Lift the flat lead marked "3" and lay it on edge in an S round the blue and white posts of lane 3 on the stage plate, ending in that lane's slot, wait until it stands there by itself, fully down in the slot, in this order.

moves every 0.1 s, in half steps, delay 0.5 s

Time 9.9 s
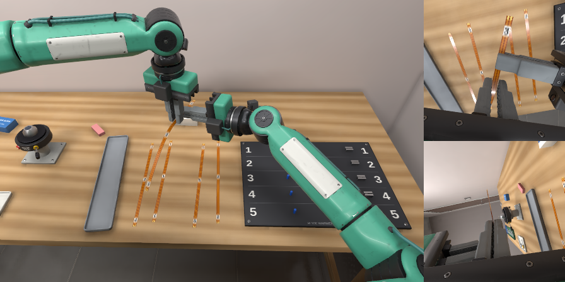C545 R480615395410514541513599494001e576623293 L477614386500600500591500458019e387559361

hold
hold
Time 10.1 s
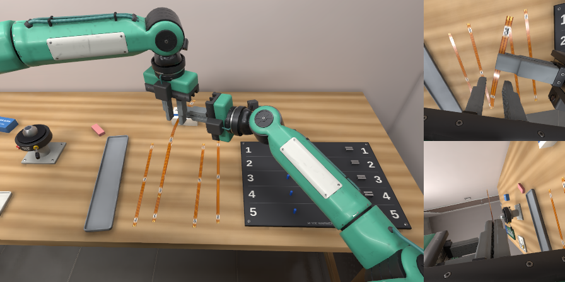C545 R480615395410514541513599494001e576623293 L477614386500600500591500459024e387559361

hold
hold
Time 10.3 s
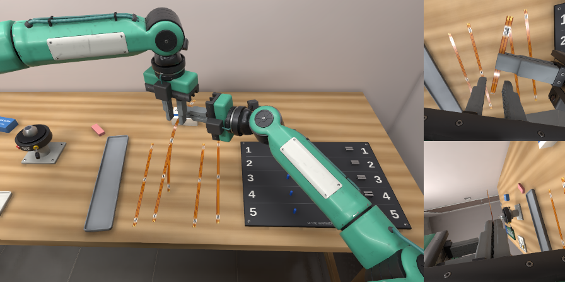C545 R480615395410514541513599494001e576623293 L477615386500600500591500458024e387559361

R499498497498500499500 L496494498
R502498496497500496500 L496488500501500498500
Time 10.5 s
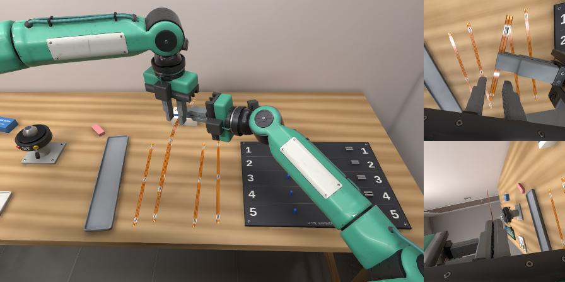C545 R480615395410514541513599494001e576623293 L477614386500600500591500458024e387559361

R511498497496502491500 L491480500498502495500
R521498495493504485500 L484472500498504492500
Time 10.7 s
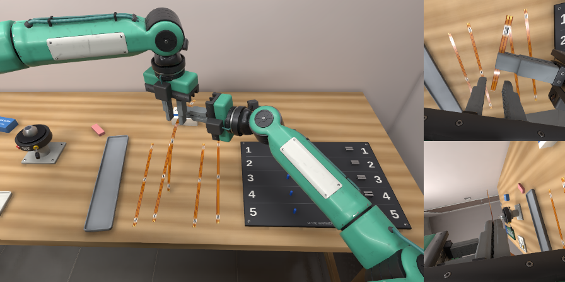C545 R480615395410514541513599494001e576623293 L477614386500600500591500458024e387559361

R533498493490506476500 L473468503496506486500
R546496491488508473500 L467466502493508480500
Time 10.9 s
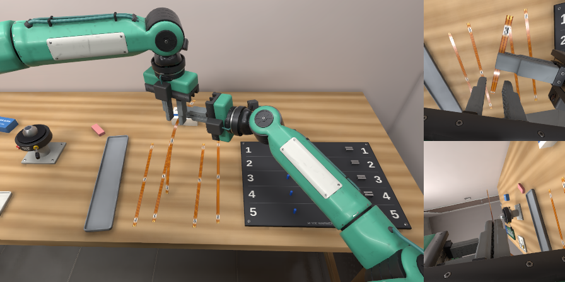C545 R480615394410514541513599494001e576622293 L477614386500600500591500458024e387559361

R560496490484512471500 L461470504492510477500
R568498489484516471500e522440476 L461474504493512476500
